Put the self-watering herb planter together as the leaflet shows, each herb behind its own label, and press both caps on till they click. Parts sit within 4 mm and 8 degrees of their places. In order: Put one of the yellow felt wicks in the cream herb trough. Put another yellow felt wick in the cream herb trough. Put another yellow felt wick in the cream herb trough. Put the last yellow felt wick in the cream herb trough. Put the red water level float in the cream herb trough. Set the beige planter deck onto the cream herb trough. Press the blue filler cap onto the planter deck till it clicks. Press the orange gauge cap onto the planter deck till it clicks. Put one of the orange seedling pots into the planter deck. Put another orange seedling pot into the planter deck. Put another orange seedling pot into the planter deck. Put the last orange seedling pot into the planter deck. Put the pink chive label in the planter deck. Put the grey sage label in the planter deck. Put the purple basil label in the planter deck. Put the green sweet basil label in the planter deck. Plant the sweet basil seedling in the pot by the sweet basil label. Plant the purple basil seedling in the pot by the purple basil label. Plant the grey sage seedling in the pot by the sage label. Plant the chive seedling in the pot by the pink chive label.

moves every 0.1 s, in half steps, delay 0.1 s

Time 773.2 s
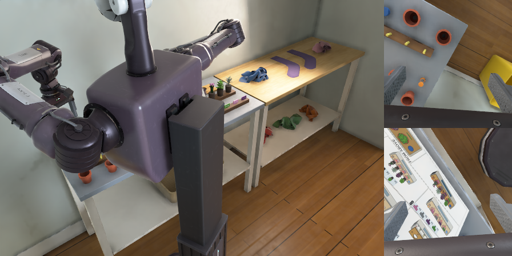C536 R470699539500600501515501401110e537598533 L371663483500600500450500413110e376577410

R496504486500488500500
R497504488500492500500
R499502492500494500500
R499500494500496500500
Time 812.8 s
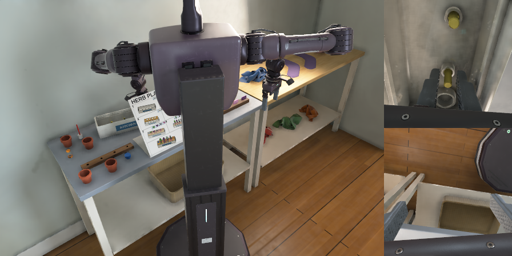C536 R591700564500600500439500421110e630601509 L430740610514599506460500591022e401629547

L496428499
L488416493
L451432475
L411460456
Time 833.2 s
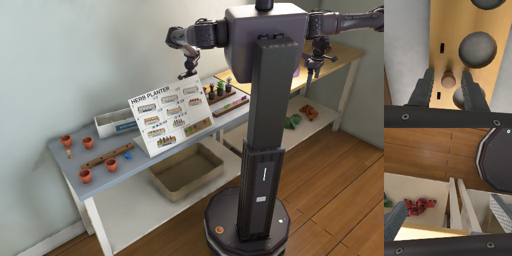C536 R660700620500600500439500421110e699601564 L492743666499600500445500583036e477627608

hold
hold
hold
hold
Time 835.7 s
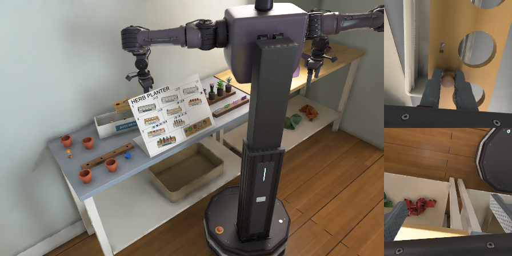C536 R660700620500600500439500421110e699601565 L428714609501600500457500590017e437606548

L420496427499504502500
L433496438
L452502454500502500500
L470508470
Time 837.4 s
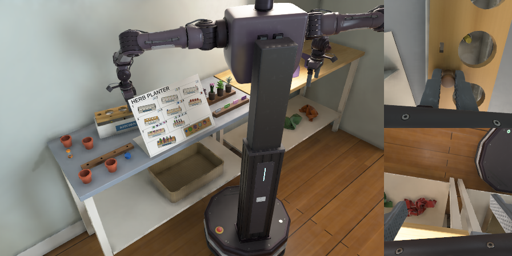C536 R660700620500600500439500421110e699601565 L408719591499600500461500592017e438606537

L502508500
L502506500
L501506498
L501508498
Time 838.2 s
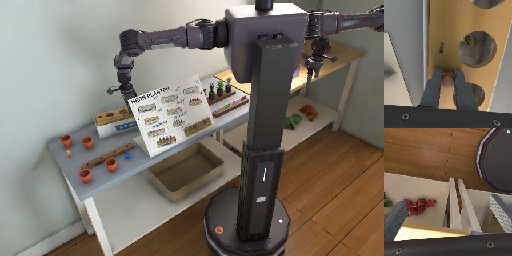C536 R660700620500600500439500421110e699601565 L408723591499600500461499592017e438607540

hold
hold
hold
hold
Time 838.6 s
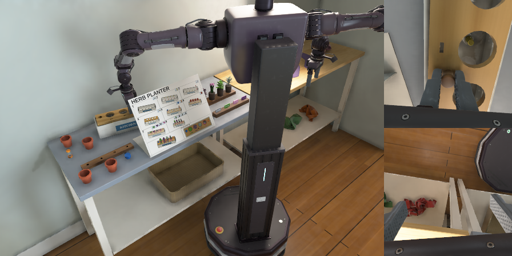C536 R660700620500600500439500421110e699601565 L408723591499600500461500592017e438607539

hold
L502498500
hold
L502498501502498501500
L502500501
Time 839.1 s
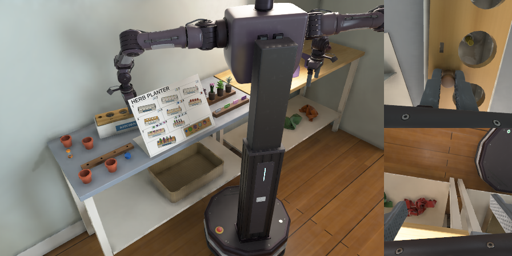C536 R660700620500600500439500421110e699601565 L408723591499600500461500592017e438607540

L502504500
L501510498
L501514498
L500496500
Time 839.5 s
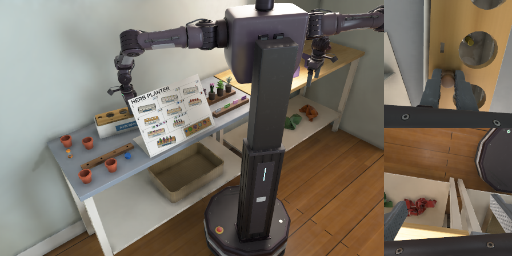C536 R660700619500600500439500421110e699601565 L409724591499600502460498592017e438607539

hold
hold
hold
hold
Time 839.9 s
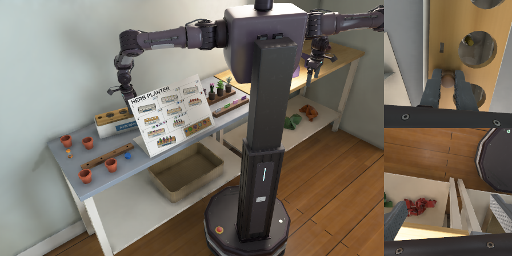C536 R660700620500600500439500421110e699601565 L408723591499600501460499592017e438607539

L502496500
L504496499498500500500
L504494499496500499500
hold
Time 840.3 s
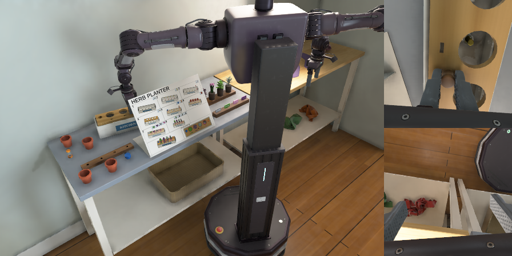C536 R660700620500600500439500421110e699601565 L409723591499600500460500592017e438607539

L501496498498498499500
hold
L501496498500500500500
hold
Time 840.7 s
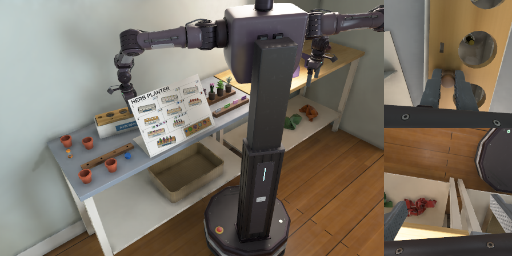C536 R660700620500600500439500421110e699601565 L409722591500600498459502591017e438607541

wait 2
L501498498500502502500
L501500498
L501504498
L501506498
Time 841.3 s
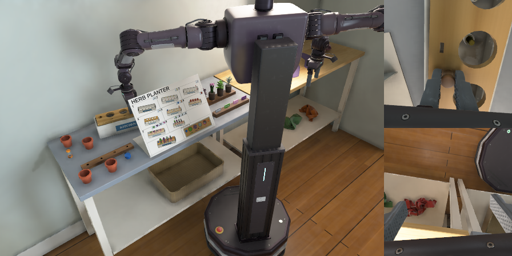C536 R660700620500600500439500421110e699601565 L409723591499600498460501592017e438607541

L501508498
L501508498
L503508497
L504506499
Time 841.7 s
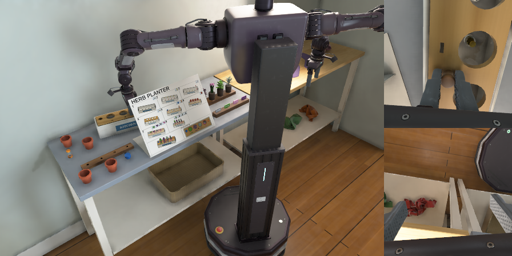C536 R660700620500600500439500421110e699601565 L409725591499600498460501592017e438607542

L501504498
hold
L501504498
hold
L500498498
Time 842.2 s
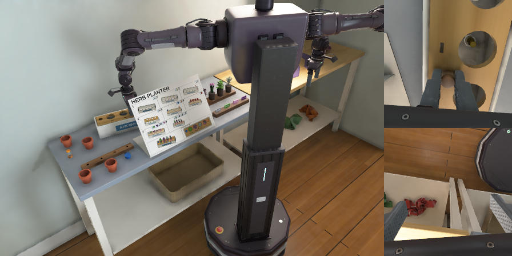C536 R660700620500600500439500421110e699601565 L409726591499600498460501592017e438608543

hold
L501498498
hold
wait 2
L501500498500500500519
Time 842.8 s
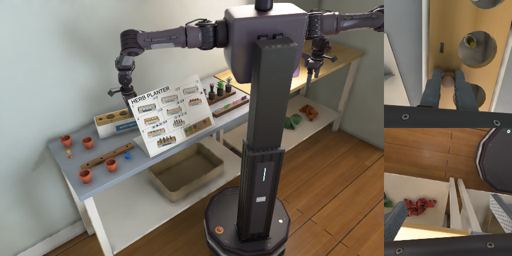C536 R660700620500600500439500421110e699601565 L409726591499600498460501592017e438608543

hold
L501498498
hold
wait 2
L502498500
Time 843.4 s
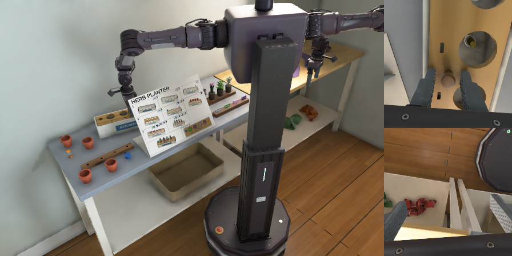C536 R660700620500600500439500421110e699601565 L409726591499600498460501592036e438608543

hold
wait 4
L503498497
hold
hold
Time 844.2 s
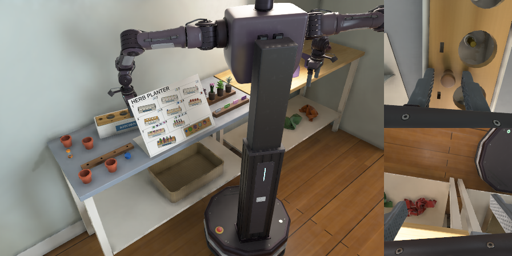C536 R660700620500600500439500421110e699601565 L409726591499600498460501592036e438608543

L502482500502500500500
L504464499
L504448499502502500500
L501440498502504500500
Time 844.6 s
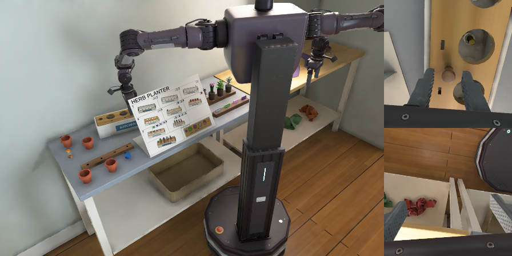C536 R660700620500600500439500421110e699601565 L409722591500600499460501592036e438607540

L501446498
L501462498502502500500
L500480500
hold
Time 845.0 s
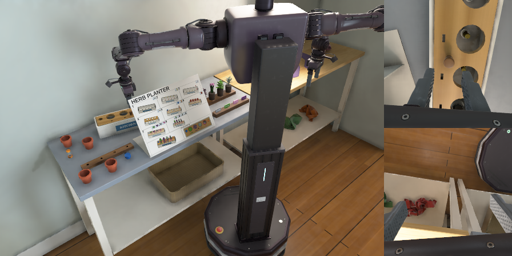C536 R660700619500600500439500421110e699601565 L409711591500600501462499593036e439605533

hold
hold
hold
L503498497 B497505502
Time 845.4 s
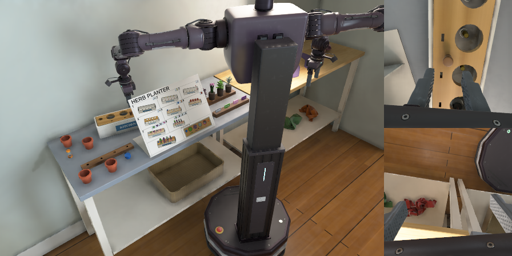C536 R660700620500600500439500421110e699601565 L409710591500600501462499593036e439605533

B493514505
B488525508
B484534512
L490506492500500498500 B479542515
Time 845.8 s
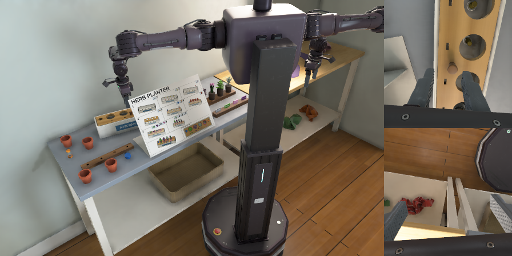C536 R655701618500600500440499420110e693601563 L405710586499600500461499592036e434605527

B476549517
B473553518
B472555519
B472556520
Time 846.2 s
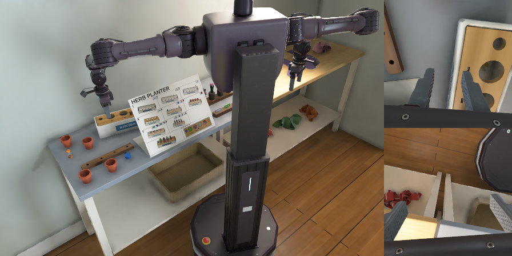C536 R630700608500600500444500417110e673601556 L382711563500600500456500590036e415605507

L502496500 B472556520
B474552518
L502498500 B476547517
B479542515
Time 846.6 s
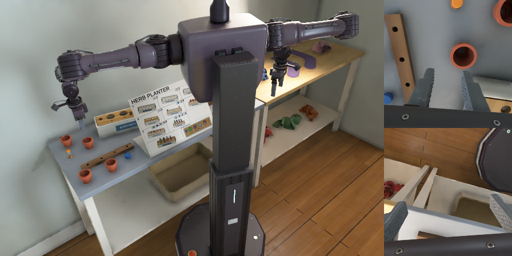C536 R603700595500600500449500414110e649601546 L358711536500600500451500587036e395605482

B483534512
B488525508
B493515505
hold
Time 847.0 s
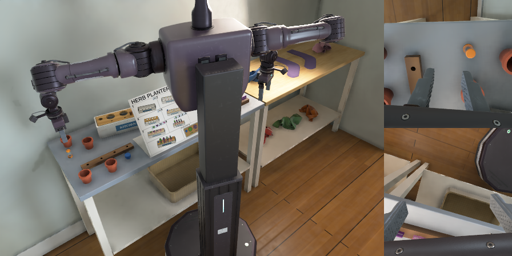C536 R587700586501600500452500412110e635601539 L344711518500600500448500585036e383605466

hold
hold
hold
hold
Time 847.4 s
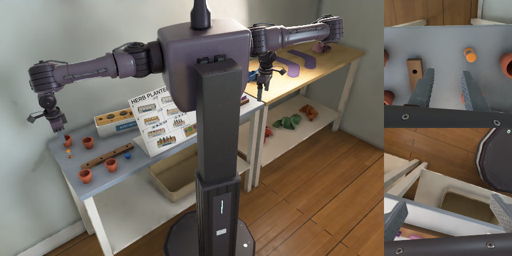C536 R587700587500600500452500412110e634601539 L344710518500600500448500585036e382605464

hold
hold
hold
hold
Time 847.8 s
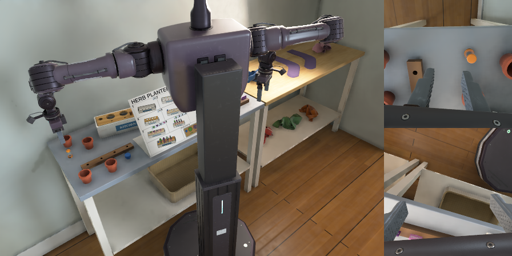C536 R586700586500600500453500412110e634601539 L343711517500600500448500585036e382605464

L522504502500500500512
L542510503500502500500
L562518503
L581524506500504500500
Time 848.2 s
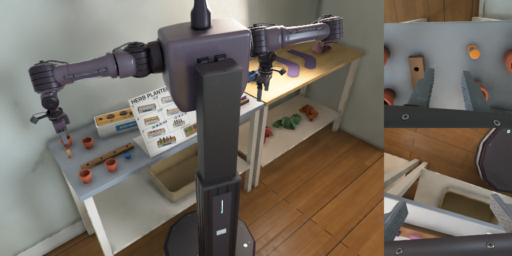C536 R586700586500600500453500412110e634601539 L348712517500600500448500586036e382605463

L593526507500506500500
L597528509500506500500
L597530509500506500500
L597530509502506500500
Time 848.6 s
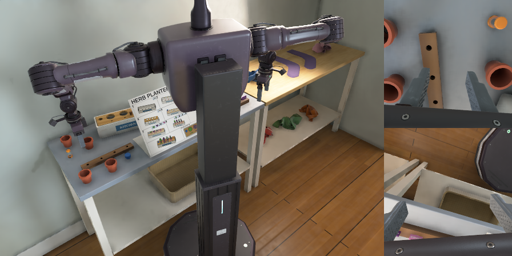C536 R586700586500600500452500412110e634601539 L367718519500600500451500587048e383605461

L597528509502506500500
L597528509500506500500
L595530511500506500500
L597530509500506500500
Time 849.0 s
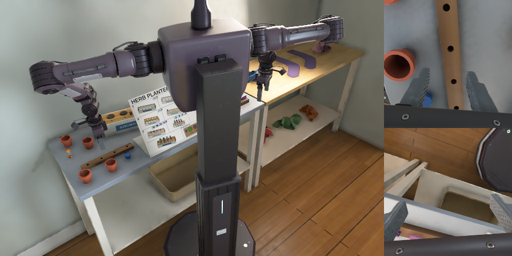C536 R586700586500600500453500412110e634601539 L388725521500600500455500590048e382606466

L591528507500504500500
L581526506500504500500
L562524503
L540520503502502500500
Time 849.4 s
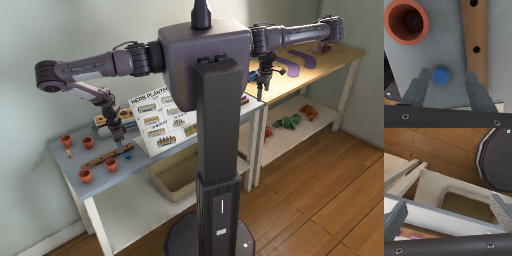C536 R586700586500600500452500412110e634601539 L408731523499600499459500591048e379610477

L520512500
hold
hold
hold
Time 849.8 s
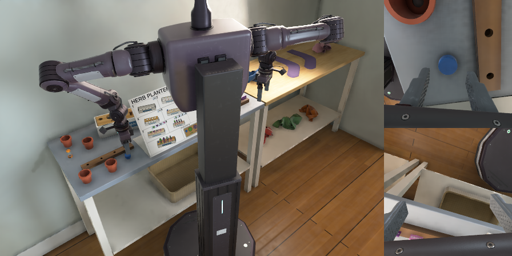C536 R586700586500600500453500412110e634601539 L413734524499600500460500591048e378612481

hold
hold
L498500500
hold
hold
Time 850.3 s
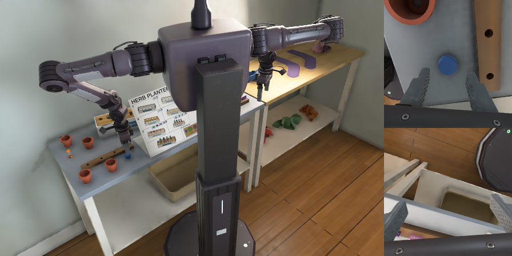C536 R586700586500600500452500412110e634601539 L413734524500600500460500591048e378612481

hold
L500520496
L500540494500500498500
L500538496
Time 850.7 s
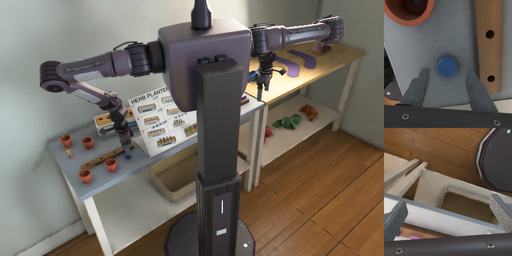C536 R586700586500600500452500412110e634601539 L413737524500600500460500591048e378613482

L500524498e500508524
L500516498
L500512500
L502506498
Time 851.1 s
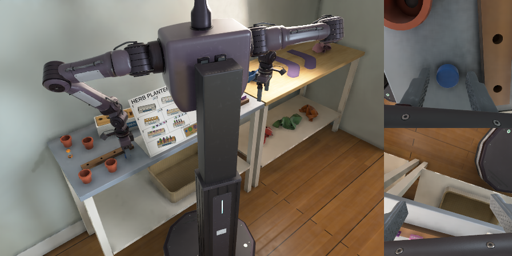C536 R586700586500600500453500412110e634601539 L413743524500600500460500591048e378616487

hold
hold
L500500498500500500473
hold
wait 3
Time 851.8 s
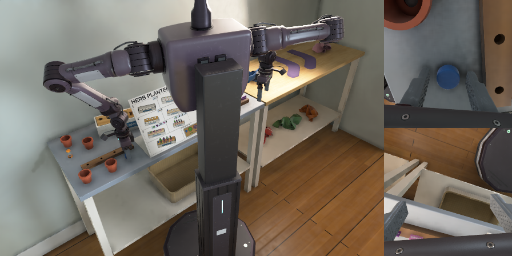C536 R586700586500600500452500412110e634601539 L413744524500600500460500591048e379616488

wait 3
L500500498500500500492
hold
hold
L500480500
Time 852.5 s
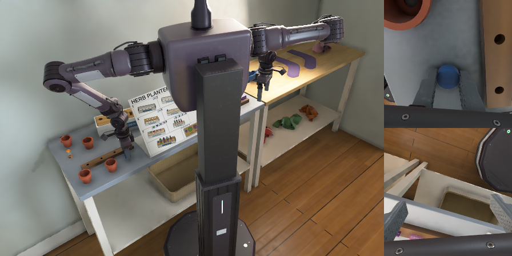C536 R586700586500600500452500412110e634601539 L413744524500600500460500591028e379616488

L494462504
L478454524
L461452547
L445454572
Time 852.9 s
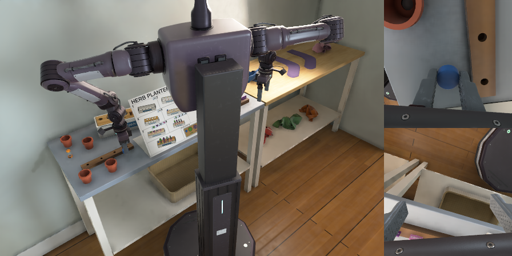C536 R586700586500600500453500412110e634601539 L410735528500600500460500591028e378613484

L432460587
L429462592
L427460592
L427460590e500490556
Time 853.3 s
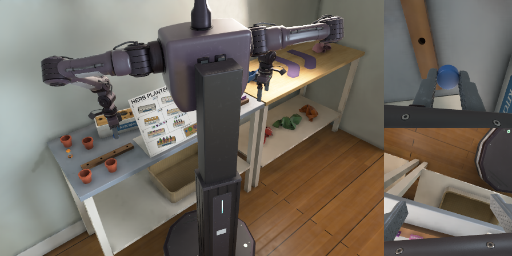C536 R586700586500600500453500412110e633601539 L395727547501600500460501591028e378612489

L429462590500500502500
L429470592
L429482590
L436490581
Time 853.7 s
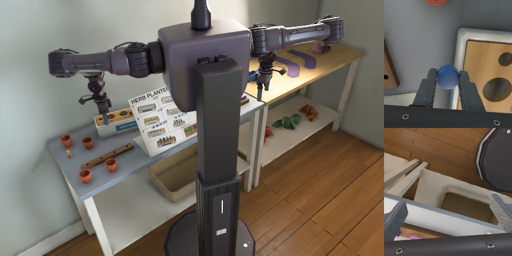C536 R586700586500600500452500412110e634601538 L379720567500600500460501591028e379610502

L447494570
L460502549
L474510528
L489508511
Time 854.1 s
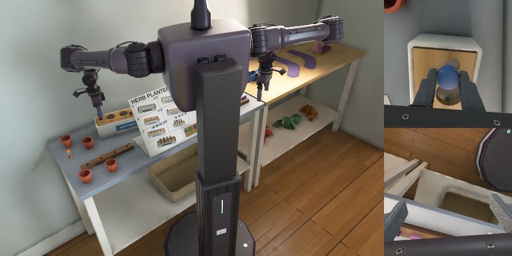C536 R586700587500600500452500412110e634601538 L369719582500600499460501591028e383613518

hold
hold
hold
hold
hold
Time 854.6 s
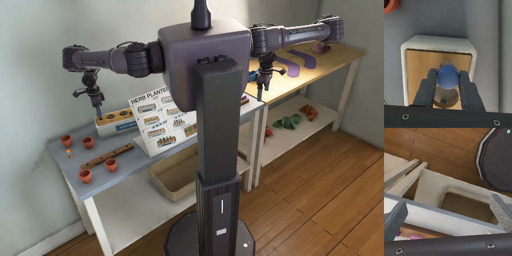C536 R586700586500600500452500412110e634601538 L368720583500600500460500591028e384614520

hold
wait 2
L500508496
L502516494
L502518496
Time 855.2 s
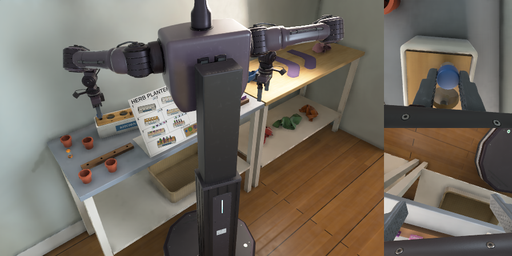C536 R586700586500600500452500412110e634601538 L368722582500600500460500591028e384614520

L500516498
L502514498
L502512498
L500510498
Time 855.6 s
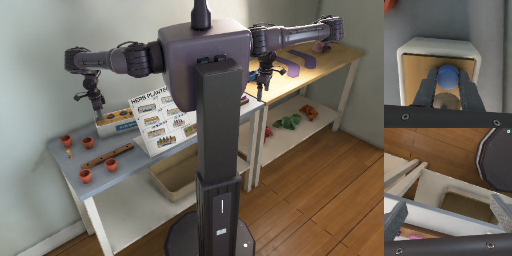C536 R586700586500600500452500412110e634601538 L368725582500600500460500591028e385616521

L500512498
L500516498
L500516498
hold
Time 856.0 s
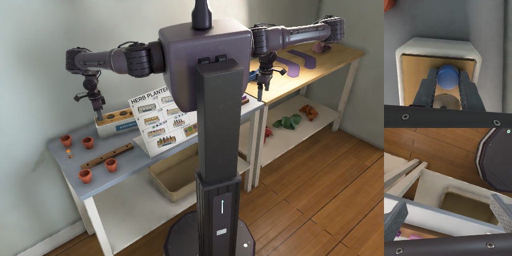C536 R586700586500600500453500412110e634601538 L368726582500600500459500591028e386617522

hold
L500508496
L500500496e500494504
hold
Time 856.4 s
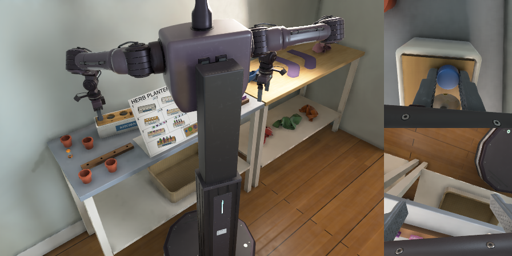C536 R586700586500600500453500412110e634601539 L368726582500600500459500591028e386617522

hold
L502498496
hold
L502498496500500498520
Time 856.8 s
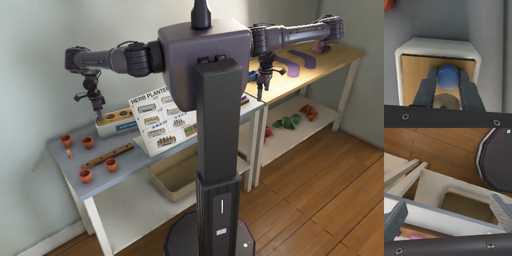C536 R586700586500600500452500412110e634601538 L368726582500600500460500591028e385616521

hold
L502498498
hold
hold
